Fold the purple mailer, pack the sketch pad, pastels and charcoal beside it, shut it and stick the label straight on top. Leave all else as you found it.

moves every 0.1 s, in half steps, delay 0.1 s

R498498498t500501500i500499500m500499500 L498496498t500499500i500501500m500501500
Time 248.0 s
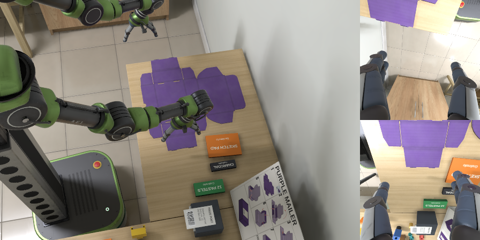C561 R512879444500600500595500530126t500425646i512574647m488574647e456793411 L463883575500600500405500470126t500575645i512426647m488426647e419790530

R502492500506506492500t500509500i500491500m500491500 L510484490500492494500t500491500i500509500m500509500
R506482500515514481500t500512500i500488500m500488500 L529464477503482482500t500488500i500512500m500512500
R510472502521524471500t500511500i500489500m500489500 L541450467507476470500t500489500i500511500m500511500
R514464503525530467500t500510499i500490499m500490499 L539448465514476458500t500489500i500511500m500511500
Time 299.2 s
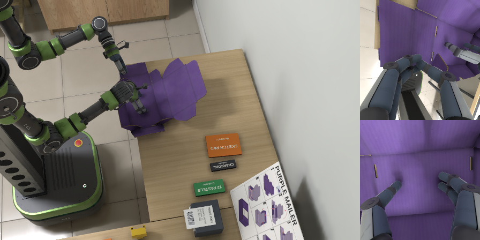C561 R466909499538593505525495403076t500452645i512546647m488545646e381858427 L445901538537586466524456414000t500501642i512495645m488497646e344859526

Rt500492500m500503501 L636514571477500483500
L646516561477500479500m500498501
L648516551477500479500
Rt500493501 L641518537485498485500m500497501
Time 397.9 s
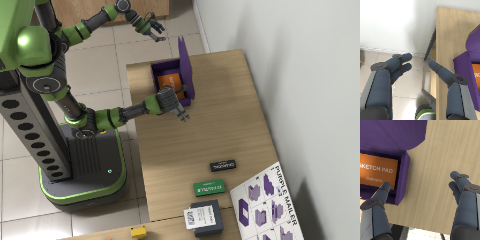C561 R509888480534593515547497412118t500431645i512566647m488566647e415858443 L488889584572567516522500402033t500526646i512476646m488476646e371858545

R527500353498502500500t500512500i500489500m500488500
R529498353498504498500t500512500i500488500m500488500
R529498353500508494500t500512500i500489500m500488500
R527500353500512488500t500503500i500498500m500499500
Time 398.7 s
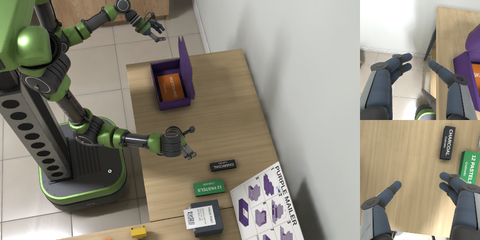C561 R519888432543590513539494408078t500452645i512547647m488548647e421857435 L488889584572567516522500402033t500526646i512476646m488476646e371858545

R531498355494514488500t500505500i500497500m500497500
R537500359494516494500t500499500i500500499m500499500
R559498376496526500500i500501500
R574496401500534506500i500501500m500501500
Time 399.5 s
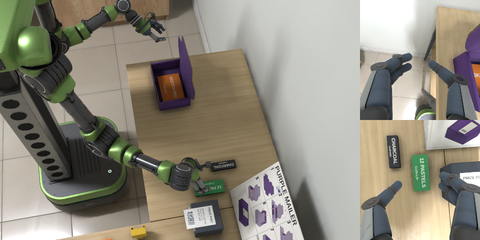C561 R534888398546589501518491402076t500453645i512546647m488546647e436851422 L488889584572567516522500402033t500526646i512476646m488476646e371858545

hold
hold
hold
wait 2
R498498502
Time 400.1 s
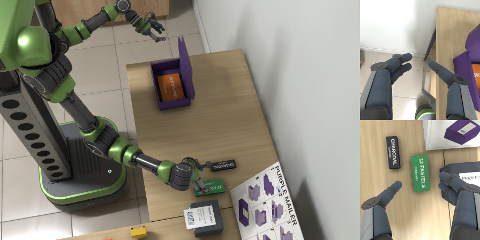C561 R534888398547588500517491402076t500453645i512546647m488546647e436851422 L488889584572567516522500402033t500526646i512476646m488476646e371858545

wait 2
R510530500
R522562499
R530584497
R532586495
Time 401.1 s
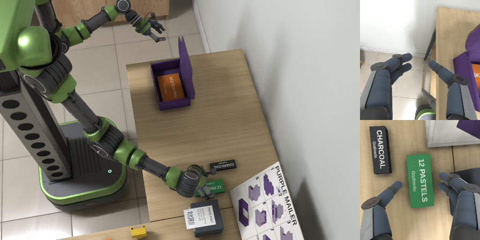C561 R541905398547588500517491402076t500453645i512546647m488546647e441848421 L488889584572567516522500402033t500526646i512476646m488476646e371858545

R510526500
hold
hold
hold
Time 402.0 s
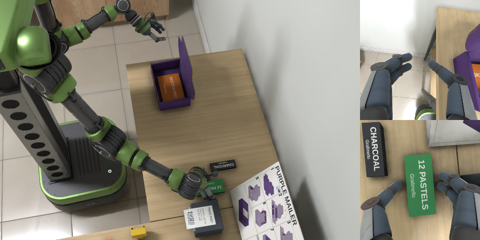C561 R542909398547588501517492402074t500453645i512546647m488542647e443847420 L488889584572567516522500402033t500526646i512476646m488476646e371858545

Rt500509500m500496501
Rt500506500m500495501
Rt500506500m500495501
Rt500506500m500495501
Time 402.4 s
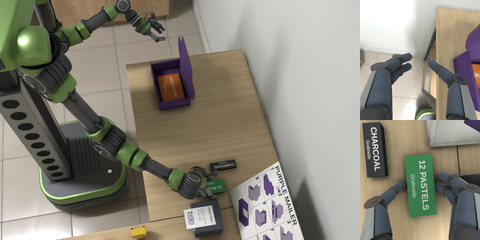C561 R542909398547588501517492402064t500461645i512546647m488539648e443847420 L488889584572567516522500402033t500526646i512476646m488476646e371858545

Rt500506499m500495500
Rt500505499m500494500
Rt500505499
Rt500506499
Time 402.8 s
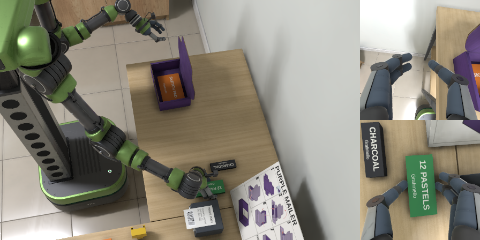C561 R543909398547588500517491402058t500467645i512546647m488537649e443847420 L488889584572567516522500402033t500526646i512476646m488476646e371858545

Rt500506499
Rt500506499
R494486500t500506499
R488460500t500507499
R468430493502498500500t500507499
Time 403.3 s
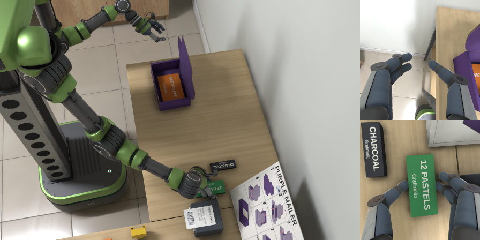C561 R542909398547588500517491402056t500469644i512546647m488538649e443847420 L488889584572567516522500402033t500526646i512476646m488476646e371858545

R438408486500496500500t500507499m499492500
R408408499500494500500
R393418524500492500500m499491499
R398438566m499490499
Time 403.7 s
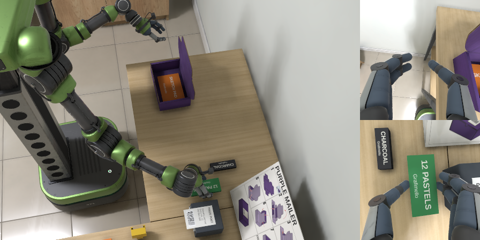C561 R535897396547588501519491402054t500471644i512546647m488540650e437850421 L488889584572567516522500402033t500526646i512476646m488476646e371858545

R418458607m499490499
R441476638
R454486652
R462492657500498500500
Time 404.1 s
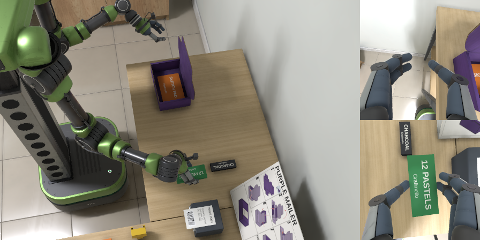C561 R521889410547588502521491403054t500471645i512546647m488540650e423856430 L488889584572567517522500402033t500526646i512476646m488476646e371858545

R462494657
R464494657
R464494657
R464492657
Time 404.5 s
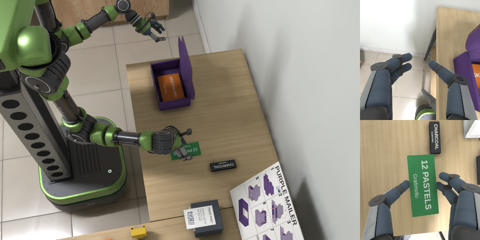C561 R515888435546589501522490403054t500471645i512546647m488540650e412858438 L488889584572567517522500402033t500526646i512476646m488476646e371858545

R464492657
R464492657
R464494657
R466494657
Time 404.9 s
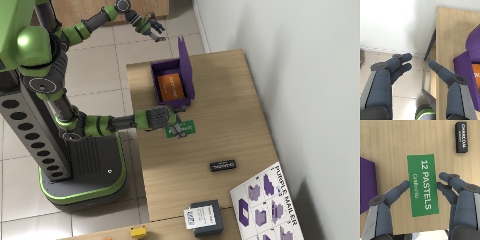C561 R510887461546589501522490403054t500471645i512546647m488540650e405859441 L488889584572567516522500402033t500526646i512476646m488476646e371858545

R466496657
R470496657
R472498659
R476500659
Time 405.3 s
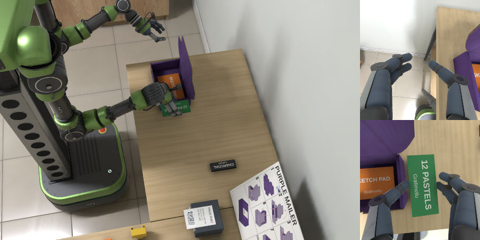C561 R505887486547589501521490403054t500471645i512546647m488540650e404859441 L488889584572567516522500402033t500526646i512476646m488476646e371858545

R478502659
R483502633
R489500586
hold
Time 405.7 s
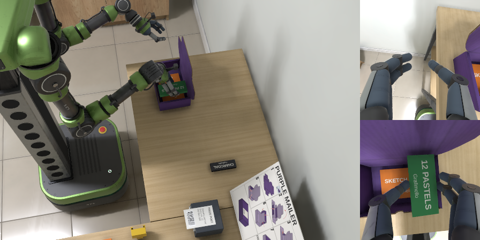C561 R502887511547588501522490403054t500471645i512546647m488540650e411858446 L488889584572567516522500403033t500526646i512476646m488476646e371858545

hold
R498498500
hold
hold
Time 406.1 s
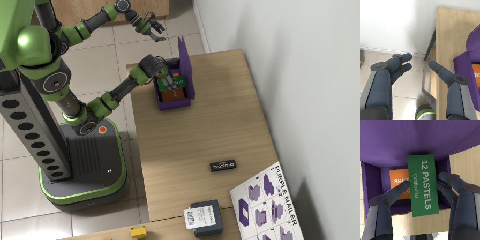C561 R501887516547588502522491403054t500471645i512546647m488540650e412858448 L488889584572567516522500402033t500526646i512476646m488476646e371858545

hold
hold
R498498496
hold
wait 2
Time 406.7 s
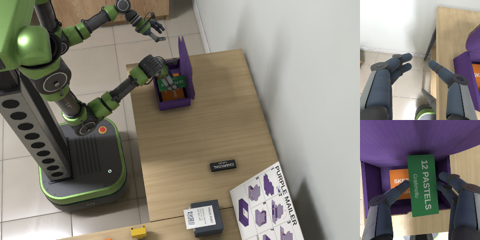C561 R501887516547588502522491403054t500471645i512546647m488540650e412858447 L488889584572567516522500402033t500526646i512476646m488476646e371858545

hold
R500534500
R500568502
R500592500
R500588500
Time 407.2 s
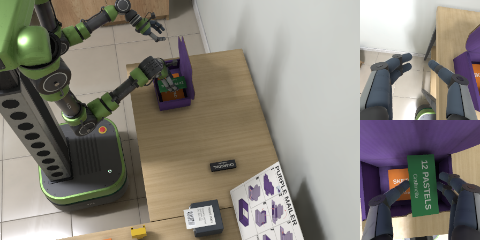C561 R501891516546589502522491403054t500471645i512546647m488540650e411858447 L488889584572567516522500402033t500526646i512476646m488476646e371858545

R500570498
R498552498
R498530498
hold
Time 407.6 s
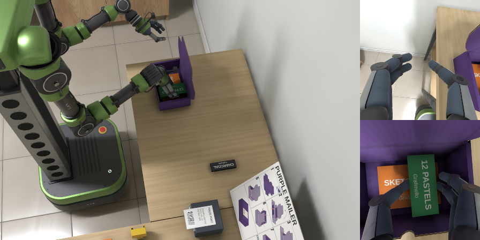C561 R502904516546589502522491403054t500471645i512546647m488540650e410858446 L488889584572567516522500402033t500526646i512476646m488476646e371858545

R498504500
hold
hold
Rt500504499m500492499
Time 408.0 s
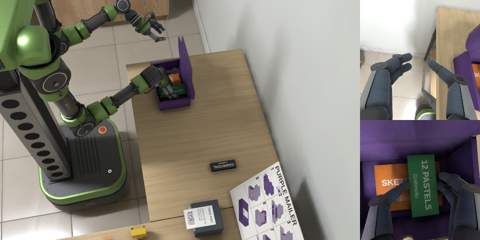C561 R502906516547588502522490403054t500471645i512546647m488540649e410858446 L488889584572567516522500402033t500526646i512476646m488476646e371858545

Rt500501500m500497500
Rt500499500i500501500m500501500
R498496498t500498500i500503500m500502500
R496472498t500497500i500504500m500504500
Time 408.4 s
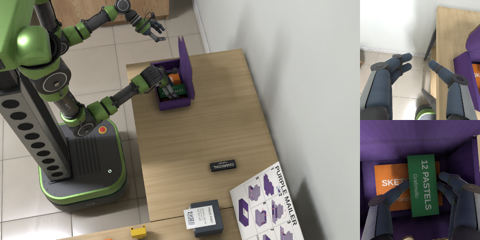C561 R502906516547588502522490403056t500470645i512547647m488541649e410858446 L488889584572567516522500402033t500526646i512476646m488476646e371858545

R496440498t500496500i500505500m500505500
R496414496t500484501i500507500m500507499
R496406488i500504500m500503498
R504422452i500499500
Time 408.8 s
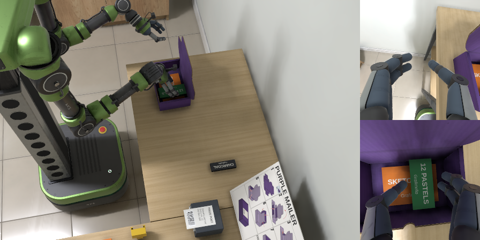C561 R501897516547588502522491403072t500461645i512553647m488546649e410858446 L488889584572567516522500402033t500526646i512476646m488476646e371858545

R513444412i500496500
R522468377t500498500i500494500m500500499
R527484361i500495500
R527494353i500496500
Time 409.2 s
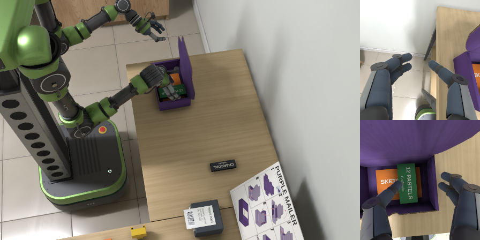C561 R504888503547588503522491403077t500453646i512549647m488546647e409858444 L488889584572567516522500402033t500526646i512476646m488476646e371858545

R527498353
R527498353
R527498353
R529498353
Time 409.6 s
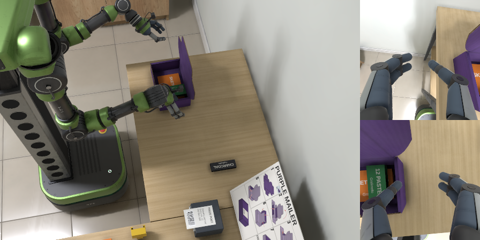C561 R508888479547588503522492403076t500453646i512546647m488546647e405859441 L488889584572567516522500402033t500526646i512476646m488476646e371858545

R529500353
R529500353
R527500353
R529500353
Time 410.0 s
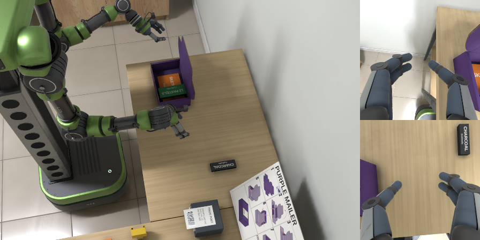C561 R513888455547588503522491403076t500453646i512546647m488546647e407858441 L488889584572567516522500402033t500526646i512476646m488476646e371858545

R533498355
R551498364
R572498381498502502500
R601498414496504502500
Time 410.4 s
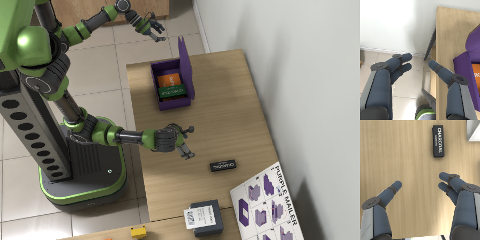C561 R520888433547588503522492403076t500453646i512546647m488546647e415858438 L488889584572567516522500402033t500526646i512476646m488476646e371858545

R624498448494504502500
R639496479494504500500
R638494497494504500500
R600494504
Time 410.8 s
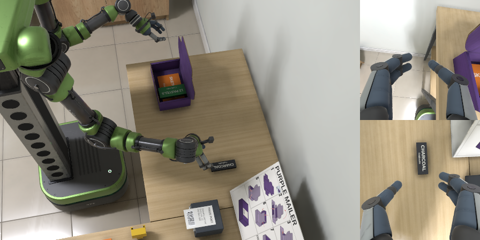C561 R540888424546589500521490403076t500453646i512546647m488546647e434853431 L488889584572567516522500402033t500526646i512476646m488476646e371858545

hold
hold
hold
R498498502
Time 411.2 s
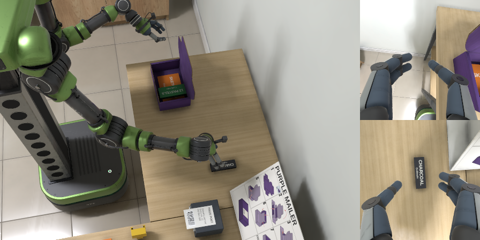C561 R550888424546589498519488403076t500453646i512546647m488546647e445848430 L488889584572567516522500402033t500526646i512476646m488476646e371858545

hold
R506518500t500508500i500492500m500492500
R518546499t500502500i500498500m500498500
R526572497500502500500t500506500i500495500m500495500
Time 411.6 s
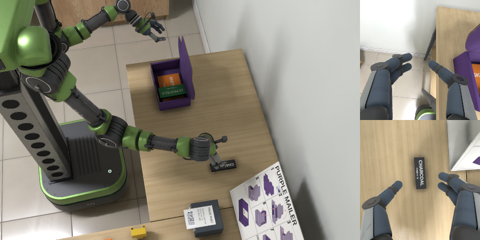C561 R550889424546589498519488403070t500456646i512543647m488543647e445848430 L488889584572567516522500402033t500526646i512476646m488476646e371858545

R530584497t500505500i500495500m500495500
R528578497
R524564497t500504500i500495500m500495500
R518550499t500504499
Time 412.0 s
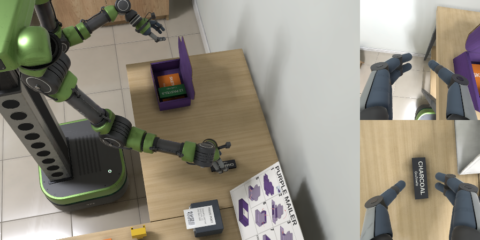C561 R555902424545589498519488402060t500461646i512538647m488538647e449846429 L488889584572567516522500402033t500526646i512476646m488476646e371858545

R516542499t500501500
R512532500
hold
hold
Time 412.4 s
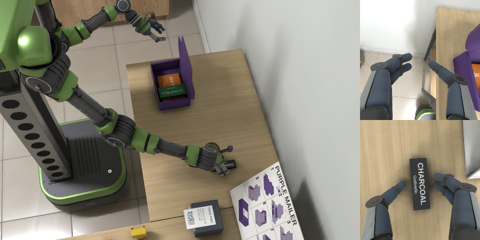C561 R558909423546589498519488402056t500463646i512536647m488536647e453844428 L488889584572567516522500402033t500526646i512476646m488476646e371858545

hold
hold
Rm500494500
Rt500501500m500497501
Rt500506501m500497501
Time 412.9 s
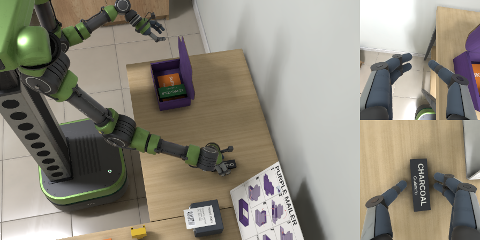C561 R558909423546589498519489402056t500463645i512536647m488536647e453843428 L488889584572567516522500402033t500526646i512476646m488476646e371858545

Rm500497501
R498504498t500505501m500497501
Rm500496501
Rm500496501
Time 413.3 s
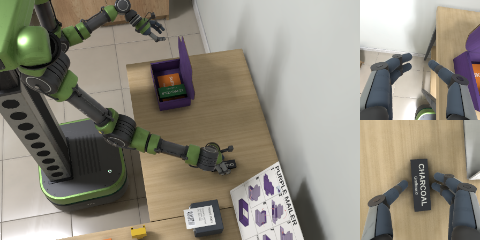C561 R558909424546589499519489402050t500467646i512536647m488531648e453843428 L488889584572567516522500402033t500526646i512476646m488476646e371858545

Rm500495500
Rm500495500
Rm500494500
Rm500494500
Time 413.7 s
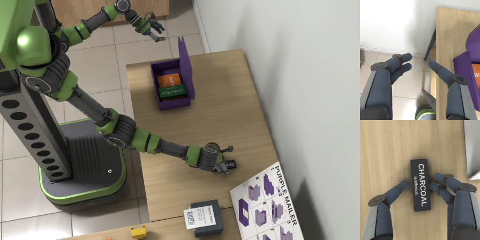C561 R558909424546589499519489402048t500467646i512536647m488526649e453843428 L488889584572567516522500402033t500526646i512476646m488476646e371858545

Rm500494500
Rm500494499
Rm500494499
Rm500494499
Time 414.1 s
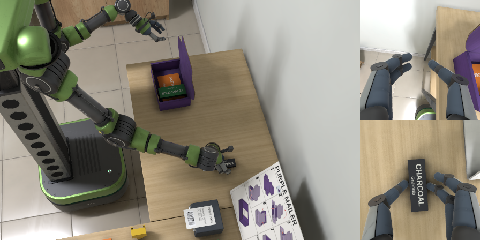C561 R558909424546589499519489402044t500467646i512536647m488520649e453843428 L488889584572567516522500402033t500526646i512476646m488476646e371858545

Rm500494499
Rm500494499
R496500498
R490478496
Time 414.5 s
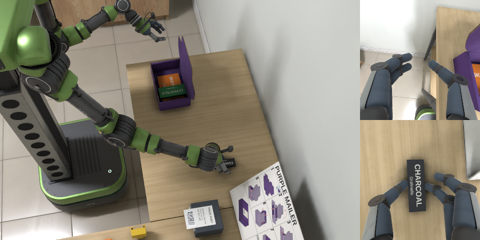C561 R558909423546589499519489402042t500466646i512536647m488516648e453843428 L488889584572567516522500402033t500526646i512476646m488476646e371858545

R478450493
R446428488t500503500
R409424481498498500500t500504500
R375434473t500505500
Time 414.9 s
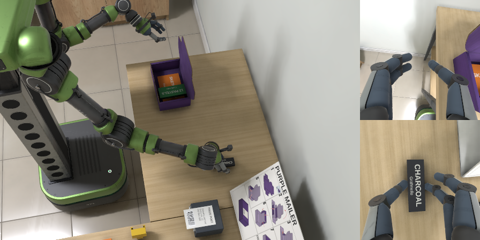C561 R556903422546589498519488402042t500466647i512536647m488515648e450845428 L488889584572567516522500402033t500526646i512476646m488476646e371858545

R357444471500496500500
R349454482500496500500t500505500
R350458505500496500500m500495498
R370466549500496500500
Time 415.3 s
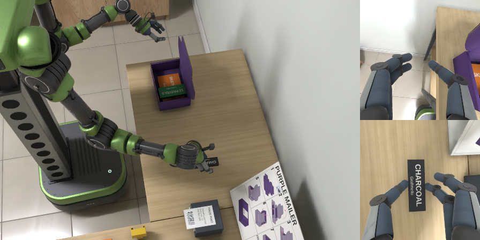C561 R535893418546589498520488403041t500468647i512536647m488516648e432853430 L488889584572567516522500402033t500526646i512476646m488476646e371858545

R397474594
R427482629
R447488648
R458490655
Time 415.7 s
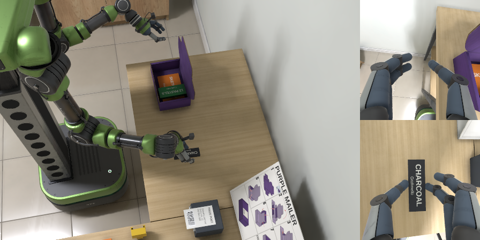C561 R517889430546589499522488403041t500468647i512536647m488516648e415858437 L488889584572567517522500402033t500526646i512476646m488476646e371858545

R464492659
R464492659
R464492659
R464494657
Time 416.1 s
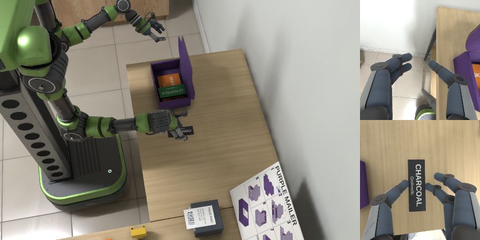C561 R511888455546589498522487403041t500468647i512536647m488516648e406859441 L488889584572567516522500402033t500526646i512476646m488476646e371858545

R466494657
R468494659
R468494659
R470496659
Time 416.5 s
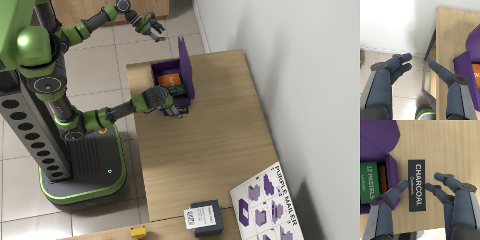C561 R506887480546589498521487403041t500468647i512536647m488516648e404859441 L488889584572567516522500402033t500526646i512476646m488476646e371858545

R472498659
R474502659
R476502659
R474502659
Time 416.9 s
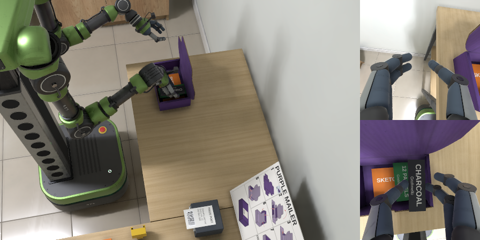C561 R502887506546589498522487403041t500468647i512536647m488516648e410858445 L488889584572567516522500403033t500526646i512476646m488476646e371858545

R476502651
R482500609
R488500562
hold
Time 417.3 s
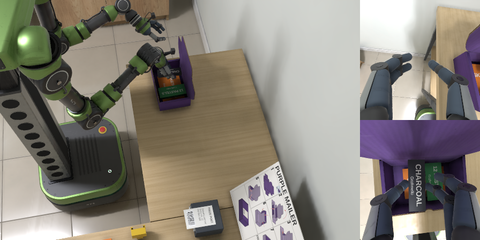C561 R499887530546589499522487403041t500468647i512536647m488516648e417856455 L488889584572567516522500403033t500526646i512476646m488476646e371858545

hold
R498498498
hold
R500518496
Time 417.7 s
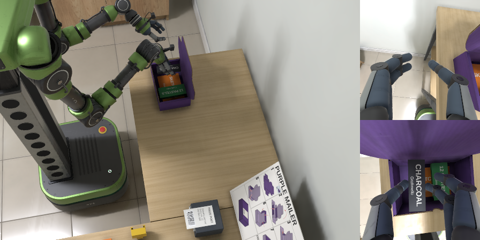C561 R498887533546589499522488403041t500468647i512536647m488516648e418856456 L488889584572567516522500402033t500526646i512476646m488476646e371858545

R500552496
R500580494
R502588494
R502578496
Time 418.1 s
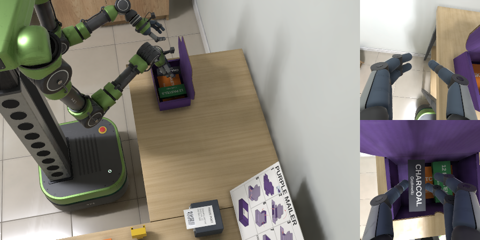C561 R498892533546589499522488403041t500468647i512536647m488516648e417856455 L488889584572567516522500402033t500526646i512476646m488476646e371858545

R500560498
R498542498
R498522498
hold
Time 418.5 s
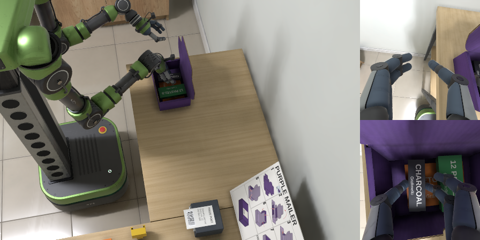C561 R499905533546589499522488403041t500468647i512536647m488516648e416857454 L488889584572567516522500402033t500526646i512476646m488476646e371858545

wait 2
Rt500502500m500497499
Rt500499500m500500501
Rt500498500i500502500m500502500
Rt500497500i500503500m500503500
Rt500496500i500505500m500505500
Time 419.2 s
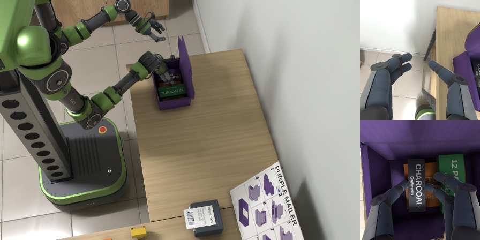C561 R499905533546589500522488403042t500467648i512536647m488517648e416857454 L488889584572567516522500402033t500526646i512476646m488476646e371858545

Rt500493499i500508500m500513500
Rt500492498i500507500m500524499
Rt500494497i500507500m500525498
Ri500506500m500519498 L498498500
